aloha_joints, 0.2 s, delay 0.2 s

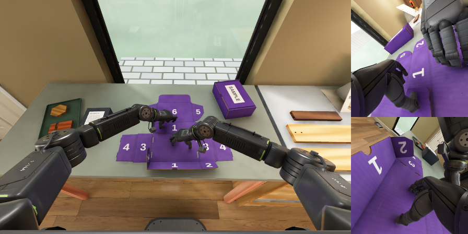R joints 42 31 -72 90 67 -47 -28, 456 -27 874, 0 0 -100, 25 97 0, 68, tips 12 -1 105, 17 79 106, 3 81 105, -10 81 102, -23 81 90. L joints 53 23 -79 63 86 -31 -35, 577 36 873, 7 -11 -99, -50 85 -13, 28, tips 12 -11 90, 13 -67 91, 6 -37 62, -8 -33 55, -18 -33 50. Torso joints 855. Base. Head 0 52. Camera 126 1 1519, 61 0 -79, 0 -100 0
[0.922, 0.408, -1.377, 1.106, 1.507, -0.535, -0.615, 0.35, 0.012, -0.011, 0.090, 0.013, -0.067, 0.091, 0.006, -0.037, 0.062, -0.008, -0.033, 0.055, -0.018, -0.033, 0.050, 0.732, 0.545, -1.251, 1.565, 1.165, -0.812, -0.492, 0.85, 0.012, -0.001, 0.105, 0.017, 0.079, 0.106, 0.003, 0.081, 0.105, -0.010, 0.081, 0.102, -0.023, 0.081, 0.090, 0.855, 0.000, 0.000, 0.000, 0.001, 0.908]

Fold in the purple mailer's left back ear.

[1.005, 0.551, -1.412, 1.456, 1.195, -0.620, -0.119, 0.36, 0.014, -0.010, 0.090, 0.013, -0.067, 0.091, 0.006, -0.037, 0.062, -0.008, -0.033, 0.055, -0.018, -0.033, 0.050, 0.747, 0.715, -1.162, 1.902, 1.077, -0.888, -0.223, 0.92, 0.012, -0.004, 0.105, 0.017, 0.083, 0.106, 0.003, 0.083, 0.106, -0.010, 0.083, 0.102, -0.023, 0.083, 0.089, 0.856, 0.000, 0.000, 0.000, 0.000, 0.908]
